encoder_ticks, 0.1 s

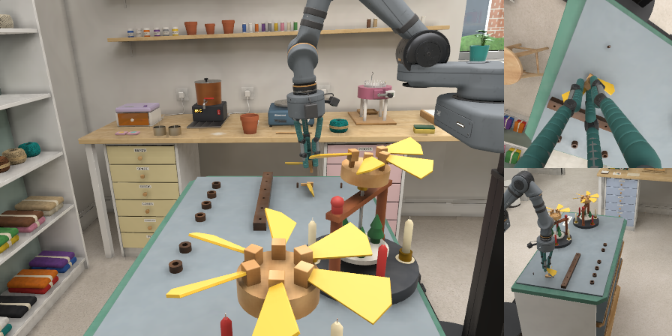R joints 22 -21 35 128 -13 25 -72, 474 -80 908, -8 -4 -100, -94 35 6, 16. Torso joints 822. Base. Camera 526 959 1256, 11 -94 -33, -99 -10 -4
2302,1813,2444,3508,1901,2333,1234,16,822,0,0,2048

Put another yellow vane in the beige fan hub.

2244,1798,2377,3555,1923,2350,1384,0,822,0,0,2048
